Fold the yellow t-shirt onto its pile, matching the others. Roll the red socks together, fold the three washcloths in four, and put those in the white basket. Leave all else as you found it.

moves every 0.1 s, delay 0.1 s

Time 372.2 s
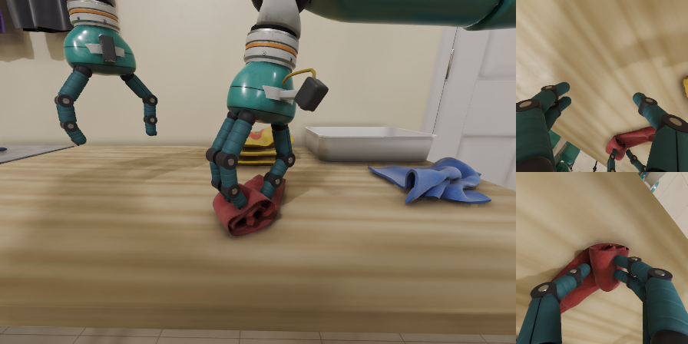C517 R497527315488599491422485439034t500474646i512525647m488525647e577472305 L440510344501600500570499572091t500554646i512446647m488446647e388458289 E500517

R501501501505499493500
R500501501505499493500
R500502500505499493500
R500501501505500493500
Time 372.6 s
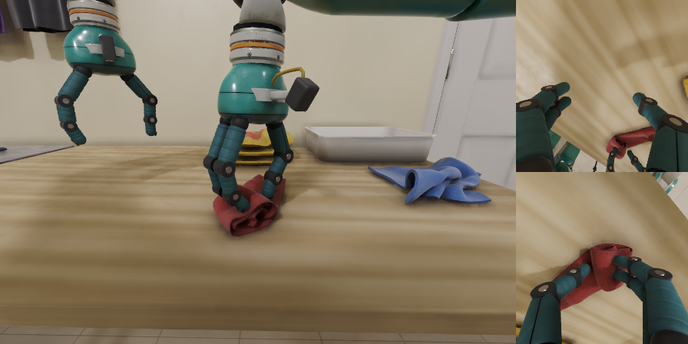C517 R497527316498600498423498437034t500474646i512525647m488525647e572469306 L440510344501600500570499572091t500554646i512446647m488446647e389458289 E500517

hold
R500500500501500499500
R501501500
hold
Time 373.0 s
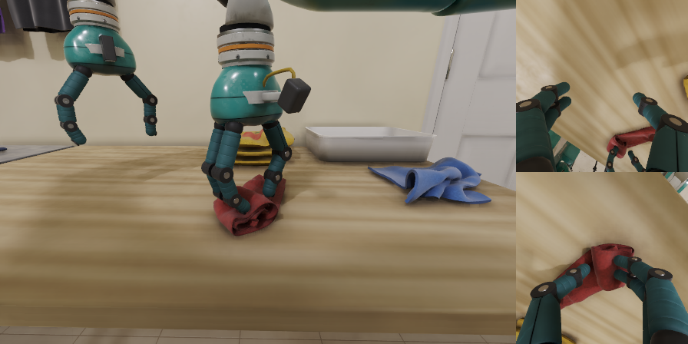C517 R497527316505600503423506436034t500474646i512525647m488525647e569468307 L440510344501600500570499572091t500554646i512446647m488446647e389458289 E500517

hold
hold
R500499501496499504500
R500499503492498508500t500499500i500501500m500501500
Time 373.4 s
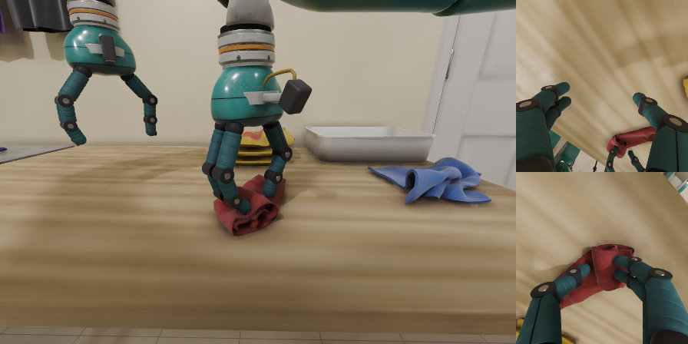C517 R497527316504600502423504436034t500474646i512525647m488525646e569468307 L440510344501600500570499572091t500554646i512446647m488446647e389458289 E500517

R500499504491498509500
R499499503491497509500t500498500i500502500m500502500
R499499502490497508500
R499499503490498508500t500498500i500502500m500502500e507505498
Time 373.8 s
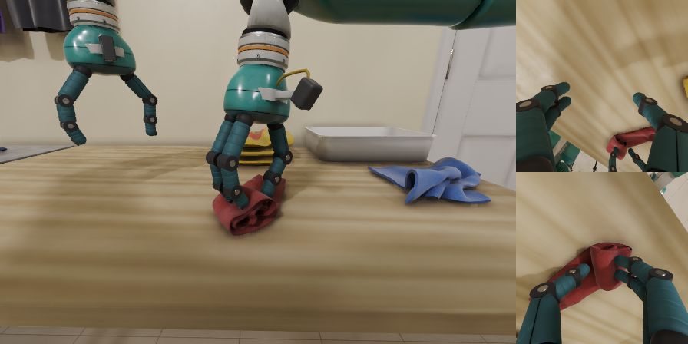C517 R497527317491599488426485434036t500473646i512526647m488526647e574471306 L440510344501600500570499572091t500554646i512446647m488446647e388458289 E500517

R499499503491498508500
R499499502493497507500t500496500i500504500m500504500
R498500500496498504500t500497500m500503500
R497501499499498501500t500497500i500504500m500503500
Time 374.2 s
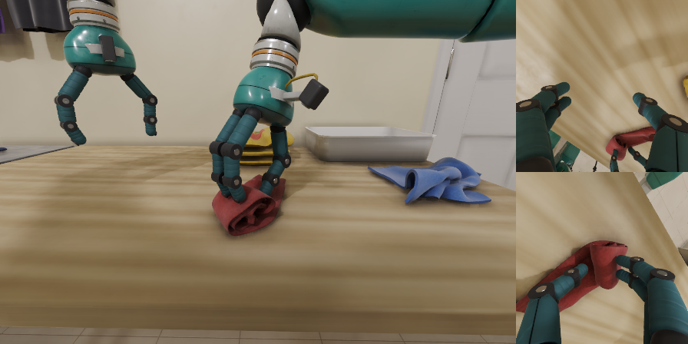C517 R496526318481595476431470434042t500470646i512529647m488529647e577474305 L440510344501600500570499572091t500554646i512446647m488446647e388458289 E500517

R497500498500498501500t500497500i500503500m500503500
R497500498500498501500t500496500i500503500m500504500
R497501497t500495500i500504500m500505500
R497501497501498500500
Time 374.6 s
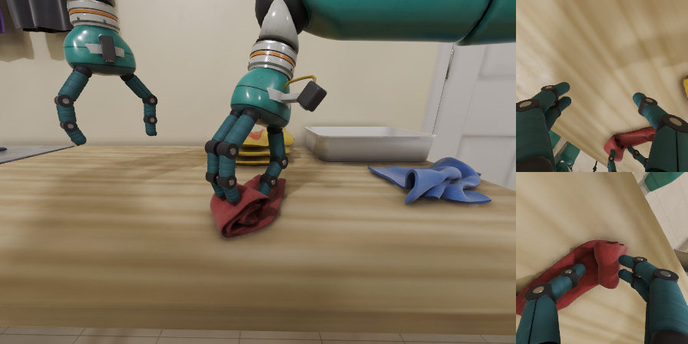C517 R495527317480595475433468433049t500466646i512532647m488532647e576475305 L440510344501600500570499572091t500554646i512446647m488446647e389458289 E500517

R497501498501498500500t500495500i500505500m500505500
R496500498501498500500
R497501498502499499500t500497500i500504500m500504500
R498502498504499497500t500497500i500504500m500503500
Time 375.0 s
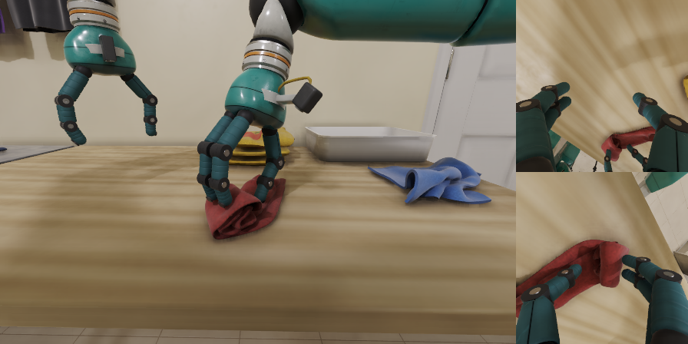C517 R493527316481595476435469430059t500461646i512537647m488537647e575475305 L440510344501600500570499572091t500554646i512446647m488446647e389458289 E500517

R498502498505499496500
R497502498505499496500t500497500i500503500m500503500
R497502498505499497500
R498502498505499497500t500497500i500503500m500503500
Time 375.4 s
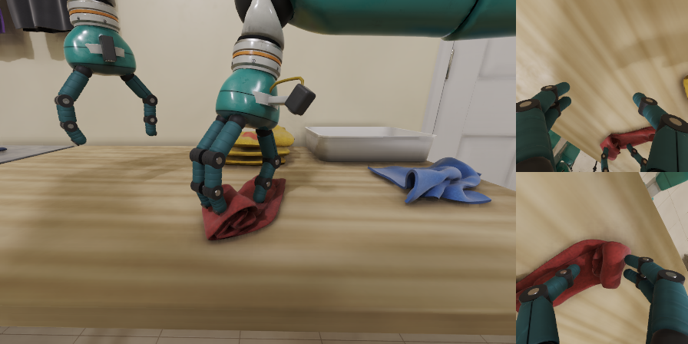C517 R492528315487598483435478427064t500459646i512540647m488540647e573473306 L440510344501600500570499572091t500554646i512446647m488446647e389458289 E500517

R498502498505499497500
R498502498504499496500
R498503498504500496500
R498503499505500496500t500501500i500499500
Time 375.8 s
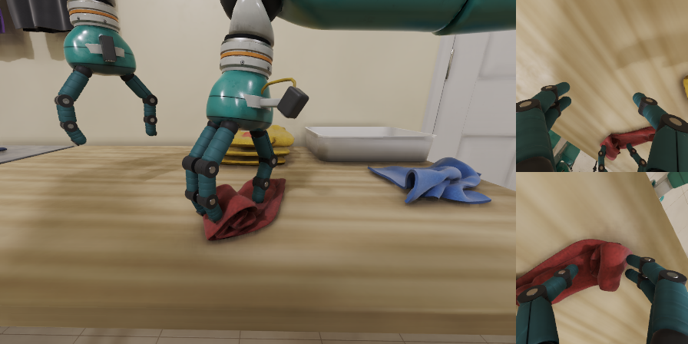C517 R492529315492599489435487425069t500456646i512542647m488542647e570472307 L440510344501600500570499572091t500554646i512446647m488446647e389458289 E500517

R499502499505500496500
R499502500505500496500m500499500
R499503500505500496500
R499503499506500496500
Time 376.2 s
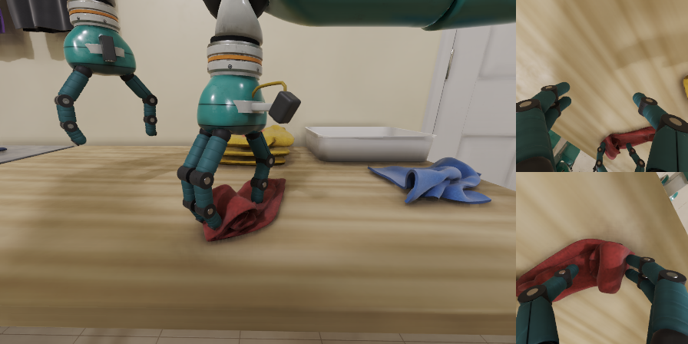C517 R491530315498600497434496425068t500457646i512542647m488542647e567471307 L440510344501600500570499572091t500554646i512446647m488446647e389458289 E500517

R499503499506500496500
R500503499505500496500
R500502500
R500502500501500499500
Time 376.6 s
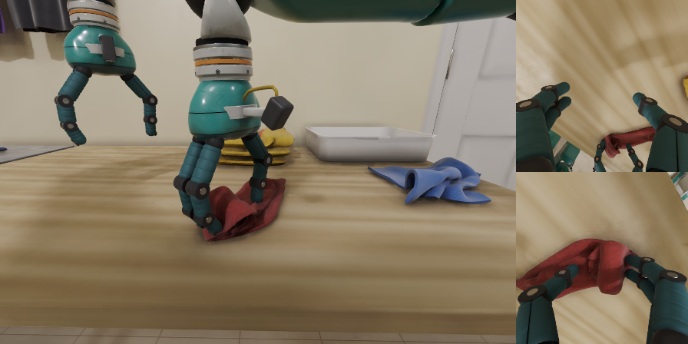C517 R491531314504600505435506425067t500457646i512542646m488542647e564469308 L440510344501600500570499572091t500554646i512446647m488446647e389458289 E500517

hold
hold
R501503500501500499500t500502500i500498500m500498500
Rt500506500i500495500m500495500
R500503500502501498500t500502500i500498500m500499500
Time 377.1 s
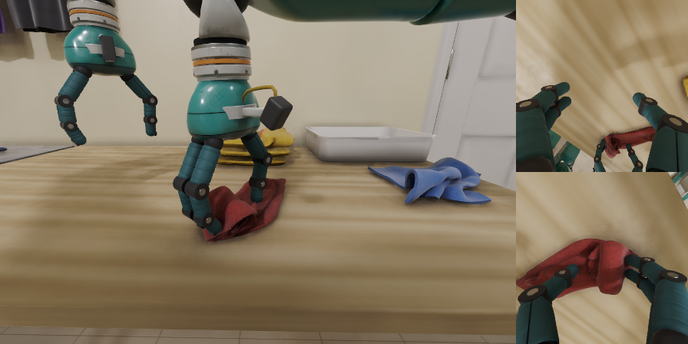C517 R491531314504600505435507425066t500458646i512541646m488541647e563469308 L440510344501600500570499572091t500554646i512446647m488446647e389458289 E500517

R500502500t500505499i500495500m500496499
R500501500t500499500i500498501m500499500
R500500500502500499500t500501500i500499501
R500499499t500499501i500498501
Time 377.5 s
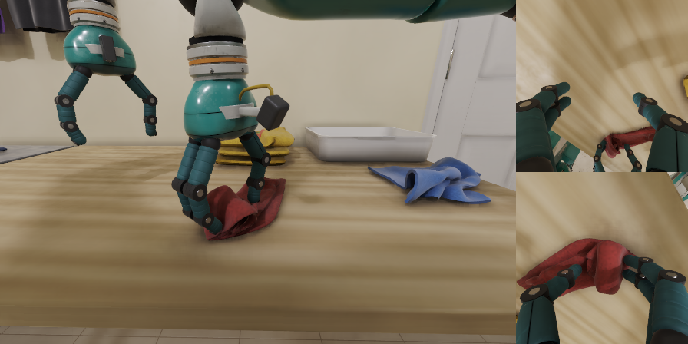C517 R491530314505600507434509425060t500462645i512539646m488538646e562469308 L440510344501600500570499572091t500554646i512446647m488446647e389458289 E500517

R499500499502500499500t500502500i500496500m500498500
R499500499501501499500t500503500i500498500
R499500499i500497500m500497500
R499500500500501500500
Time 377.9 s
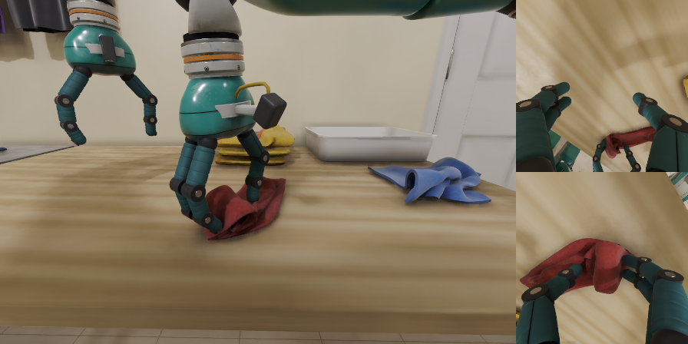C517 R490530314507599508434511426057t500463646i512537646m488537646e561468308 L440510344501600500570499572091t500554646i512446647m488446647e389458289 E500517

R498500499500501500500t500506499i500495500m500495500
R498500499500501500500t500504500i500495500
R499500499500501500500t500502500i500499500m500498500
R499499499t500505499i500496499m500496499
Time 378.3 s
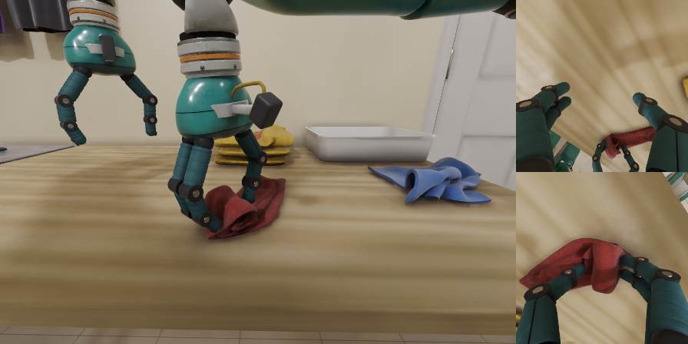C517 R490530313507599508433511427048t500468645i512533646m488533647e561468308 L440510344501600500570499572091t500554646i512446647m488446647e389458289 E500517

R498499499500501501500t500509498i500493499m500493499
hold
R499500499500501500500t500507499i500494500m500494500
R499500499499501500500t500506499i500494499m500494499
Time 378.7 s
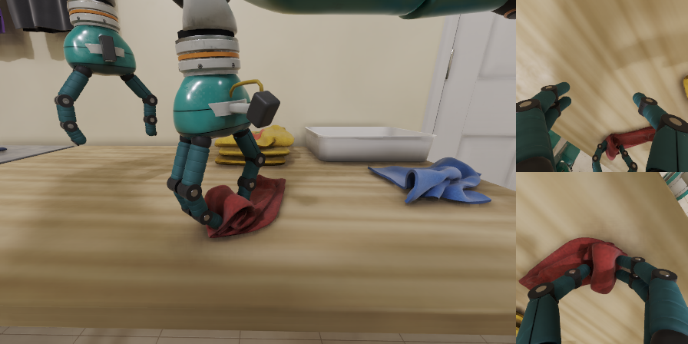C517 R489530313506599508431510428034t500476644i512527646m488526646e560468308 L440510344501600500570499572091t500554646i512446647m488446647e389458289 E500517

R499500499499501501500i500494499m500495499
R499500500499501501500t500505499i500495499m500495499
R499500500498501501500t500504500i500496500m500496500
R499500499498500502500t500504500i500496500m500496500
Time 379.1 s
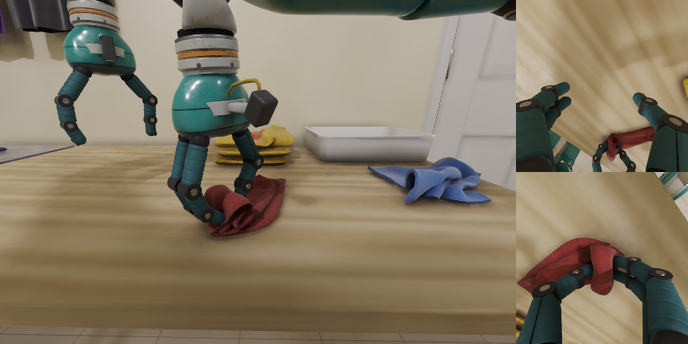C517 R489529313505600506430508429024t500481643i512522645m488521645e560468308 L440510344501600500570499572091t500554646i512446647m488446647e389458289 E500517

R499500499498500502500t500503500i500496500
Rt500503500i500496500m500496500
R499501500498501501500t500503500i500496500
R499501500497501502500t500503500m500496500
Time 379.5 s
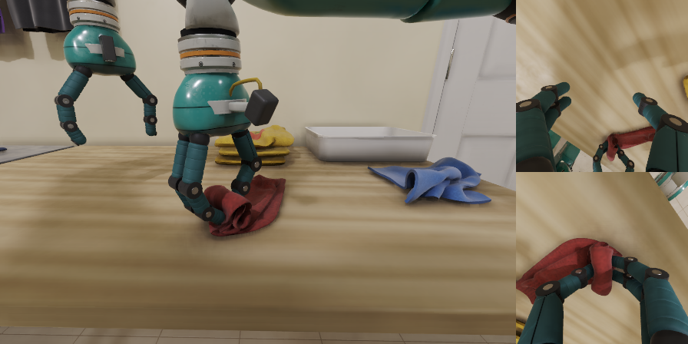C517 R488529312503600504430505429017t500484643i512518645m488518645e561469308 L440510344501600500570499572091t500554646i512446647m488446647e389458289 E500517

R499500500497501503500t500503500i500496500
R500500500495500504500t500504499m500496499
R500500501493500505500i500496499
R500500501495500504500t500504499m500496499
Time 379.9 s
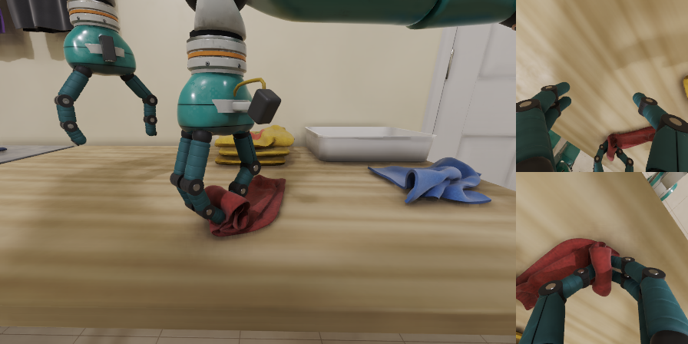C517 R488530312498600497429496429010t500487643i512515645m488515645e563471308 L440510344501600500570499572091t500554646i512446647m488446647e389458289 E500517

Ri500497499
hold
Ri500497500
R500500500500500501500
R501499501497500503500t500503500m500497500
